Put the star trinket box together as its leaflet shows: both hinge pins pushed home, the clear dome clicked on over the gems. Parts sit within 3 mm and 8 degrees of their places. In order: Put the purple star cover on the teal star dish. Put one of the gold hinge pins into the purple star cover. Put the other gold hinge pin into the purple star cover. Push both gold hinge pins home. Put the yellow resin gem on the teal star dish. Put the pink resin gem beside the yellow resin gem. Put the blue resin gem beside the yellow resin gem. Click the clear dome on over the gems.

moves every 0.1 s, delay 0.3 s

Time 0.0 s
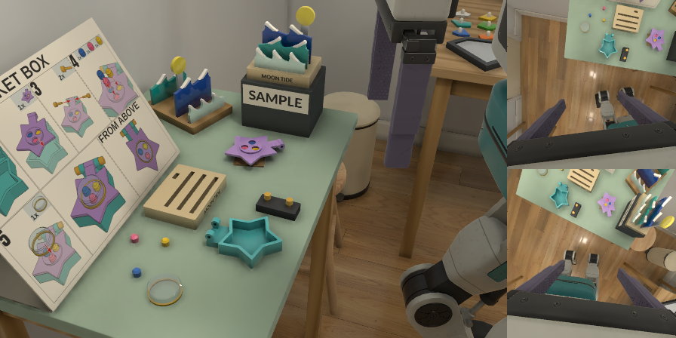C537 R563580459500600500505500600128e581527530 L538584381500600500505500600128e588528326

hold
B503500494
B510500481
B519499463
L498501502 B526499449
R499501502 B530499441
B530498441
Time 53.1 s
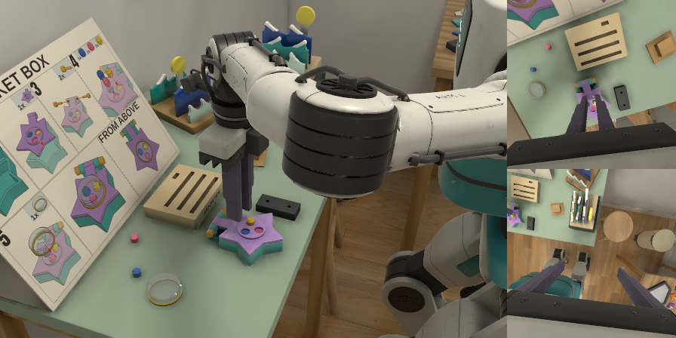C537 R562580509500600500532500595128e608540563 L493645416500600500549500587028e518564346

L447507496500488501500
L449512497500489501500
L458517498500491501500
L468519499500493501500
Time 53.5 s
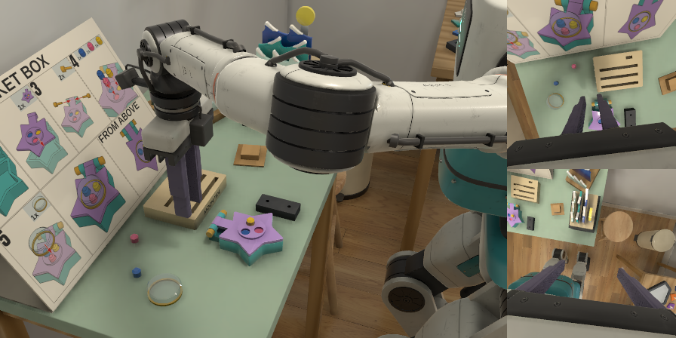C537 R562580509500600500532500595128e608540563 L472642415501600500533500594028e514563354

L481517499500495502500
L491513499
hold
L500502500
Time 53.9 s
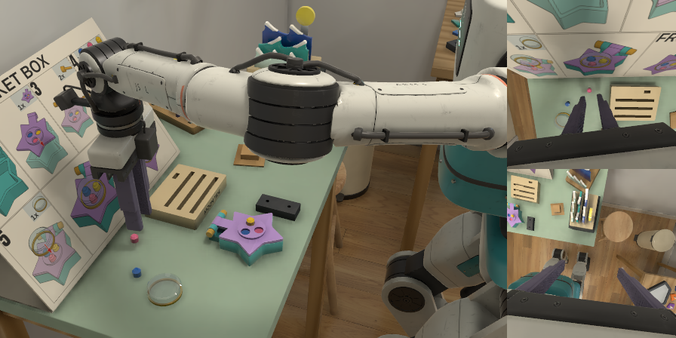C537 R562580509500600500532500595128e608539563 L452649414501600500519499598028e509571367

hold
hold
hold
L500503500e499497503
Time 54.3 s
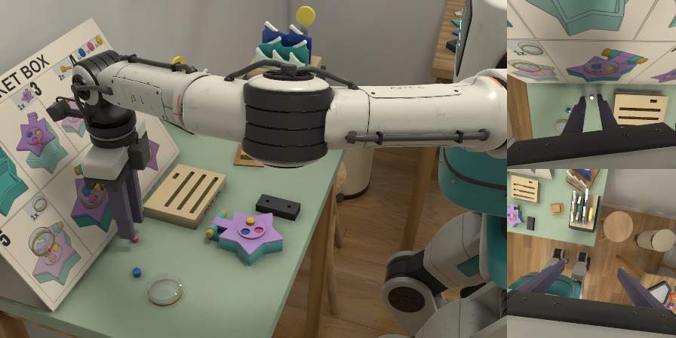C537 R562580509500600500532500595128e608539563 L451652414500600500518500598028e509571367

L500506500e499498503
L500509501e499503502
L501511501
L501510500
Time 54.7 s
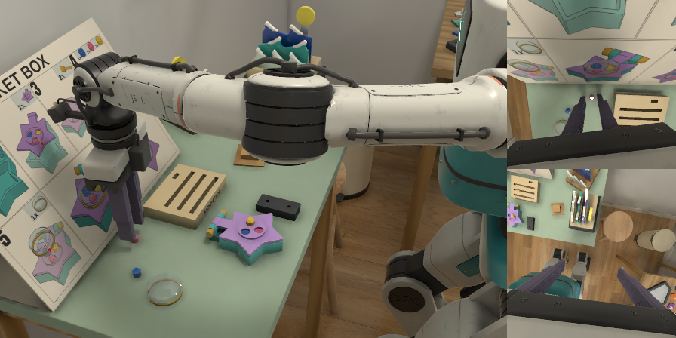C537 R562580509500600500532500595128e608540563 L451653413500600500518500598028e509571367

L501507500
hold
hold
L500500500500500500482
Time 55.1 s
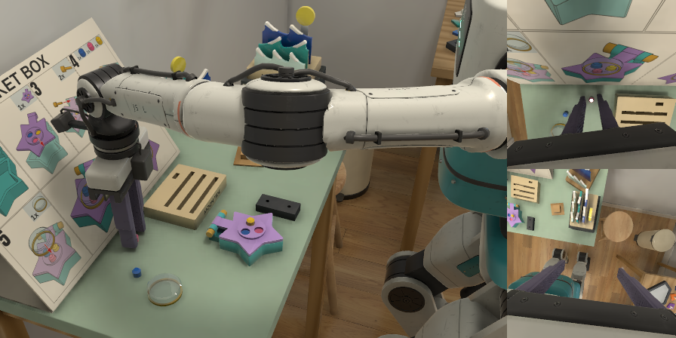C537 R562580509500600500532500595128e608540563 L452657414500600500518500598028e509573367

hold
hold
hold
hold
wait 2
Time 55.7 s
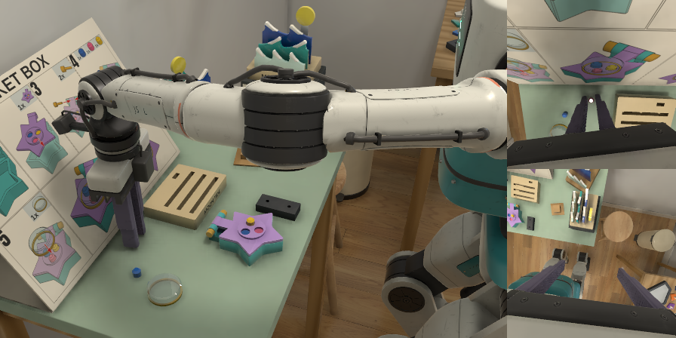C537 R562580509500600500532500595128e608540563 L452657414500600500518500598013e509573367

hold
L500495500
L503489500500501500500
L511479499500505500500
L521472498500509500500
L535470498500514500500
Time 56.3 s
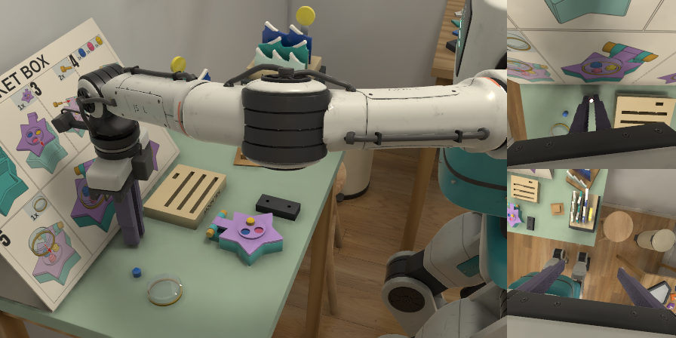C537 R562580509500600500532500595128e608540563 L452655414500600500518500598013e509572367

L546472498499518499500e515480470
L552478498499521499500
L556486497500523499500
L558496497500523499500
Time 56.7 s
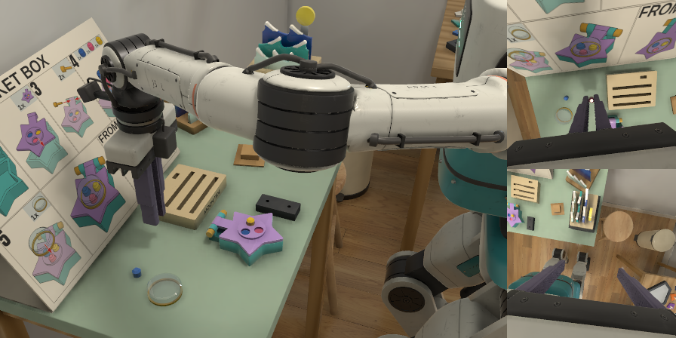C537 R562580509500600500532500595128e608540563 L464644413499600500534500594013e512566358

L556505497500522499500e513501478
L548513497500519498500e509503485
L537518498500515498500
L522516499500509499500
